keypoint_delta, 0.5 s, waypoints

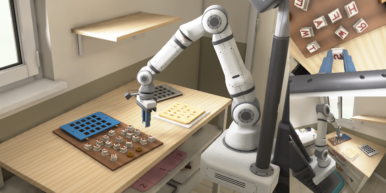R 4 766 1465, 0 100 -1, -43 0 90, 22. Base. Camera 834, 0 40 92, 100 0 0

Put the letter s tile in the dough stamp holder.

R532490688490500521507499480 B500500500
